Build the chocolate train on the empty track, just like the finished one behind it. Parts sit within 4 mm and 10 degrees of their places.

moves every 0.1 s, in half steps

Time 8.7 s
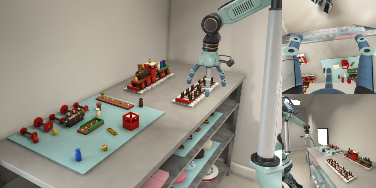C523 R571618538500600501406500466142t500418647i571541647m429541647e641517504

hold
B500501503
B502505510
B504511519
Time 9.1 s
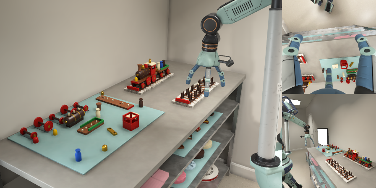C523 R569618536500600501407500464142t500418647i571541647m429541647e640517504

B505517529
B506522538
B507526546
B507528552
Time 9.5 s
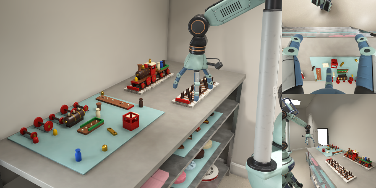C523 R554618525500600501412500453142t500418647i571541647m429541647e630517502

B508532558
B509534562
B509536565
B509536565
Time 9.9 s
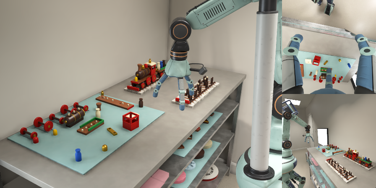C523 R534618505500600501423500437142t500418647i571541647m429541647e614517497

B509536564
B509535564
B509533561
B509531556
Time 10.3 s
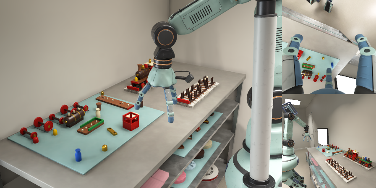C523 R519618481500600501436500423142t500418647i571541647m429541647e599517489

B508528550
B506524543
B505518534
B504513525
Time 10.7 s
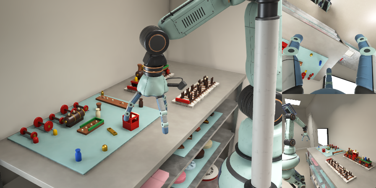C523 R512618464499600501446500416142t500418647i571541647m429541647e589517481

B503508516
B501504506
hold
hold
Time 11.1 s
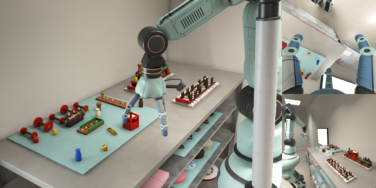C523 R511618462499600501447500415142t500418647i571541647m429541647e587517479

hold
hold
hold
hold
hold
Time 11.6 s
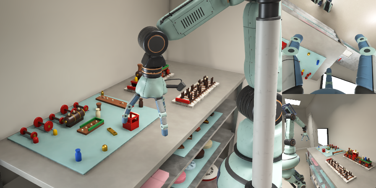C523 R511618462499600501447500415142t500418647i571541647m429541647e588517479

R499486503500502500500t500512500i490494500m510494500
R497474507500504500500
R488478519502514499500t500511499i491495499m509495499
R481490533503524498500t500507499i491495499m509495499
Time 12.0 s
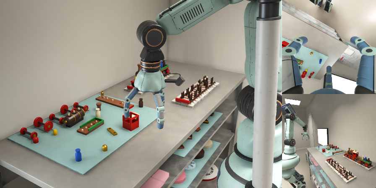C523 R510614465500600501441501419122t500431647i560534647m440534647e588517480

R473504543504530500500t500506500i490495500m510495500
R470514550504534500500t500505500i490494500m510494500
R470518554504538500500t500506500i489494500m511494500
R470520554506538501500t500507500i490494500m510494500
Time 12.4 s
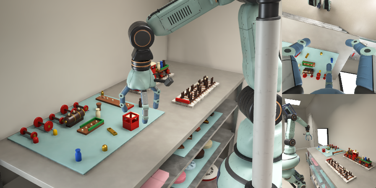C523 R503617476501600504422503438098t500439646i547528647m453528647e582518480

R467520553506536501500t500508500i490494500m510494500
R467520553506536501500t500508500i490494500m510494500
R468520555506536501500t500508500i490494500m510494500
R468520558507536503500t500509500i490494500m510494500
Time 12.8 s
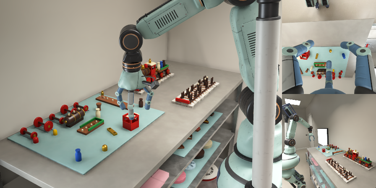C523 R496621489502600507408504462074t500448647i536521647m464521647e574521481

R466522559507536503500t500510500i490494500m510494500
R466522559507536503500t500512500i489494500m511494500
R467522556505534504500t500512500i489494500m511494500
R466522559506536506500t500512500i490494500m510494500
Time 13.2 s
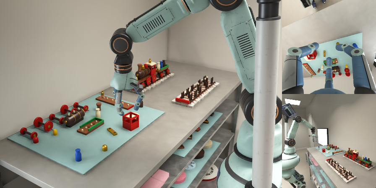C523 R488626502502599510401503489046t500463647i524514647m476514647e565524484

R464522560506536506500t500512500i495497500m505497500
R465522562506536506500t500512500i496498500m504498500
R465522562507534507500t500503500i498499499m502499499
R465522562507534507500t500507497i488493495m512493495
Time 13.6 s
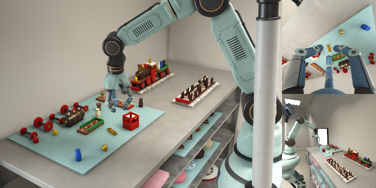C523 R480631515501599514401498516031t500473647i519511646m481511646e556529488

R464524563505536508500t500505500i499499500m501500500
R463524565506536510500t500508498i492495497m508496497
R461524566506534510500t500514495i486492492m514492492
R461524566506534510500t500500501i504503502m496502502
